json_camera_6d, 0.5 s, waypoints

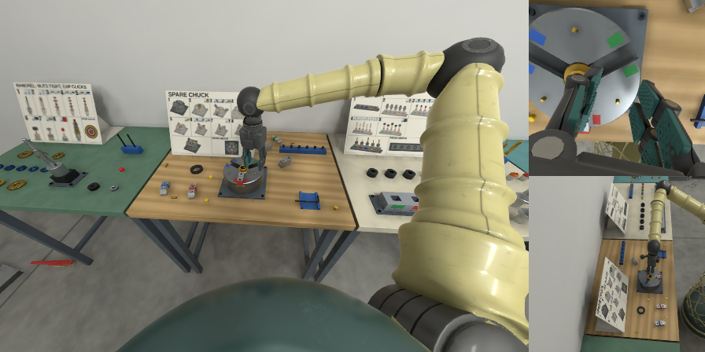R -37 -54 685, 0 70 71, 95 22 -22, 44. Base. Head -15 45. Camera 1425, 0 -71 -71
{"arm": {"position": [-0.037, -0.054, 0.685], "rotation": [0.315, -0.674, 0.668, 0.949, 0.222, -0.223], "gripper": 0.044}, "base": [0.000, 0.000, 0.000], "head": [-0.261, 0.785]}

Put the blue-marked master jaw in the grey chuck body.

{"arm": {"position": [0.065, -0.100, 0.771], "rotation": [0.739, -0.479, 0.473, 0.674, 0.523, -0.523], "gripper": 0.047}, "base": [0.000, 0.000, 0.000], "head": [-0.259, 0.784]}
